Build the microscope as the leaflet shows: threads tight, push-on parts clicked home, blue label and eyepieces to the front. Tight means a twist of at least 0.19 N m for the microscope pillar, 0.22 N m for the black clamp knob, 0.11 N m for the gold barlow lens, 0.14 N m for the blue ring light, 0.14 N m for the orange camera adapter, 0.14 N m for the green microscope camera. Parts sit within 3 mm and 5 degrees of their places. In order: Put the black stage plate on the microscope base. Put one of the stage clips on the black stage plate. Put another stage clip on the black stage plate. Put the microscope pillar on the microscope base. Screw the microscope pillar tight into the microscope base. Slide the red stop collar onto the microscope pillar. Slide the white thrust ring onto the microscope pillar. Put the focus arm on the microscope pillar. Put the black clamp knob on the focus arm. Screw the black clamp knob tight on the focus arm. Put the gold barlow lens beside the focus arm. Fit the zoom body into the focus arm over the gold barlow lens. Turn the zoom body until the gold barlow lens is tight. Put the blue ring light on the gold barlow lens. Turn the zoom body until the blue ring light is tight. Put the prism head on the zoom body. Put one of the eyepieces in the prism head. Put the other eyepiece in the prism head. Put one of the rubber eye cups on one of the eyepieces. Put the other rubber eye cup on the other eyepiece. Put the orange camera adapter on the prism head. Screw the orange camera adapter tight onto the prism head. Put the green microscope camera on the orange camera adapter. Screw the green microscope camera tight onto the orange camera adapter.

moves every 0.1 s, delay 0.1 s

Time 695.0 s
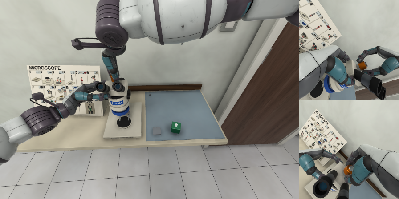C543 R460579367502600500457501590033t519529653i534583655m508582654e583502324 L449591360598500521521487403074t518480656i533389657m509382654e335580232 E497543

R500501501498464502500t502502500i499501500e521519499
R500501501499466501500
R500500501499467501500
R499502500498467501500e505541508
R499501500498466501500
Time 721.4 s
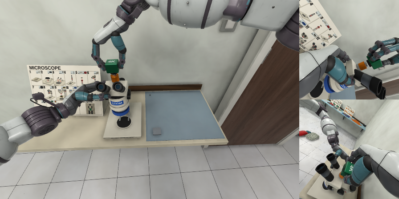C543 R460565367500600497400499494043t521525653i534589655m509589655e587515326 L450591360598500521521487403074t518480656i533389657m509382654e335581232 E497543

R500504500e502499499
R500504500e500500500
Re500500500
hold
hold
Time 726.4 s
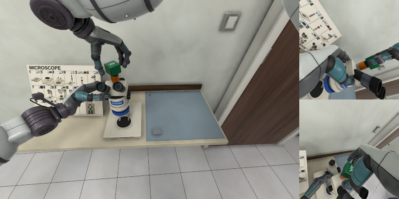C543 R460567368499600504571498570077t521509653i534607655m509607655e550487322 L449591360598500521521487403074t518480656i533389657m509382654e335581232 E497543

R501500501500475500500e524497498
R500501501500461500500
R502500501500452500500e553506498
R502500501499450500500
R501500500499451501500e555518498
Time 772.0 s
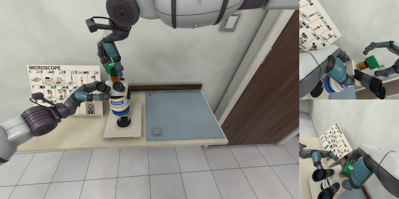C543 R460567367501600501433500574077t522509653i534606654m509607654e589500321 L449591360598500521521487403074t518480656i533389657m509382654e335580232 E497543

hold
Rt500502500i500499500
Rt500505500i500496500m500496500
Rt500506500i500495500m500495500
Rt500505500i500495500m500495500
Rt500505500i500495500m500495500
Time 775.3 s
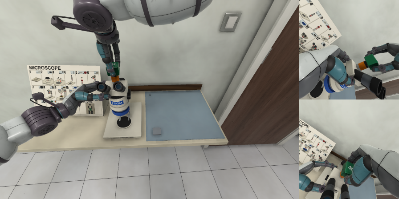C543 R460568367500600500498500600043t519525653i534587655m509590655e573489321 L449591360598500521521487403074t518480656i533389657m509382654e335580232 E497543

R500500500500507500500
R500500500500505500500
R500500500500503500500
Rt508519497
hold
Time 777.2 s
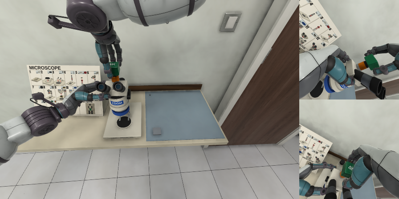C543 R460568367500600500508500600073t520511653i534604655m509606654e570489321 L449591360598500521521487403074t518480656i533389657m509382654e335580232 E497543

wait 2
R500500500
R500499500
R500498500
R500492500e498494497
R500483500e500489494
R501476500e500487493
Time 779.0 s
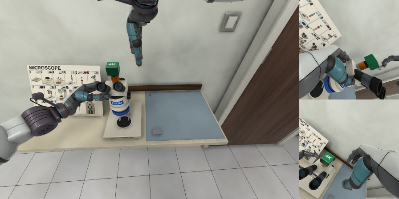C543 R488552363500600501481499598076t521510653i534606655m509606655e606488308 L449591360598500521521487403074t518480656i533389657m509382654e335580232 E497543

R517500498
R503501500
hold
hold
hold
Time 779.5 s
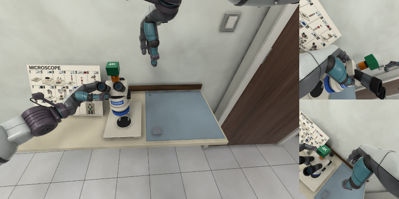C543 R498552362500600500473500596076t521510653i534606655m509606655e617492303 L450591360598500521521487403074t518480656i533389657m509382654e335581232 E497543

hold
Lt501492500i499505501
Lt500501500i500501500
L499500501i500499500m500499500
L498500501
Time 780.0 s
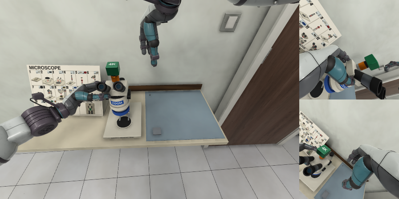C543 R498552362500600500473500596076t521510653i534606655m509606655e616492303 L449591360598500521521487403075t518481656i533389657m509382654e335581232 E497543

L495500499t500499500m500499500
L490500498m500499500
L484500497
L477500495i500501500
L474500492t501506500i500498499m500498500
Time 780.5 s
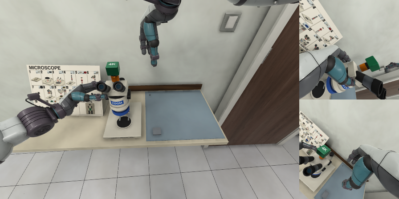C543 R498552362500600500474500596076t521510653i534606655m509606655e616492303 L445591359598500522522487403077t518482656i533388657m509380654e333577230 E497543

L475499488t502515499i500495499m500497500
L478500481t503518498i501492498
L483501473t502515498i501493499m500499500
L487500469t501510498i500496499
L489500468t501506499i500498499
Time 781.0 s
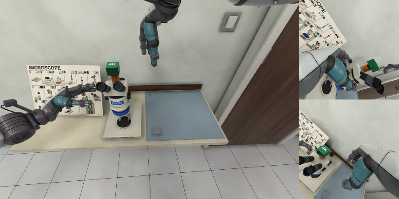C543 R498552362500600500474500596076t521510653i534606655m509606655e616492303 L433591351598500522522487403099t520499655i534381655m509378654e328563219 E497543

L492500475t501504499
L497500487
L500500496i500499500
hold
hold
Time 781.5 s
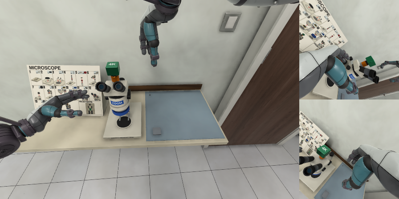C543 R498552362500600500474500596076t521510653i534606655m509606655e616492303 L429591341598500522522487403107t521506653i534378654m509378654e326552212 E497543

hold
hold
hold
hold
hold
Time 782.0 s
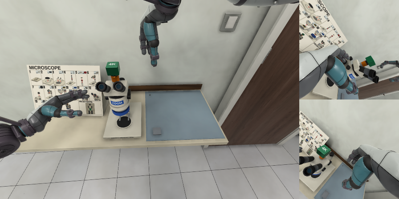C543 R498552362500600500474500596076t521510653i534606655m509606655e616492303 L429591341598500522522487403107t521506653i534378655m509378654e326552213 E497543

hold
hold
hold
hold
hold
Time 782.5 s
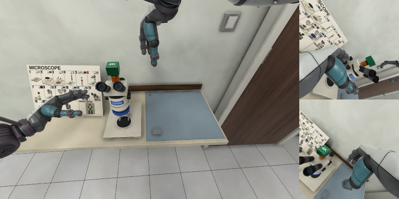C543 R498552362500600500474500596076t521510653i534606655m509606655e616492303 L429591341598500522522487403107t521506653i534378655m509378654e326552212 E497543

done
